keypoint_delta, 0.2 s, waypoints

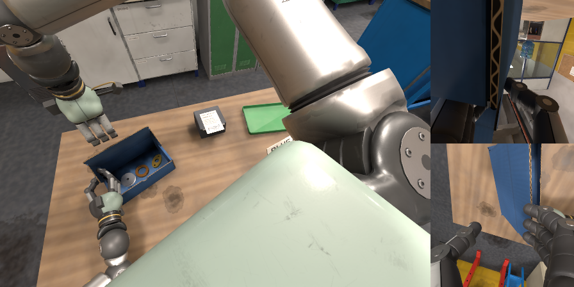R -318 410 318, -15 98 13, 55 19 -81, 59, tips 0 -39 145, 23 37 147, 0 38 147, -23 38 147. L -389 601 249, -48 4 88, -88 0 -48, 0, tips 0 9 143, 23 -5 144, 0 -5 146, -23 -6 146. Base. Head -39 57. Camera 719, 0 84 54, 100 0 0

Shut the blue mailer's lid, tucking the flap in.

R470525494501500503516500503t500500500i500500500m500500500r500500500 L499502500501503500501503499t500480489i500518489m500511495r500511495 B500500500 E501500
